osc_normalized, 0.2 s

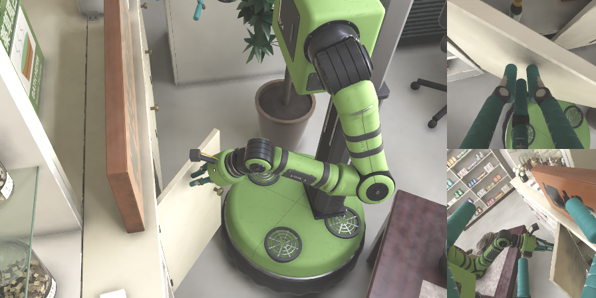R 369 -51 1144, 31 95 -7, 95 -32 -2, 102. L 386 193 771, 62 -30 -72, 12 -88 47, 14. Camera 424 866 1763, -10 -61 -79, -99 17 0

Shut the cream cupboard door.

[0.000, 0.000, 0.000, 0.000, 0.000, 0.000, -1.00, 0.159, -0.110, -0.002, -0.001, -0.026, -0.003, 0.72]
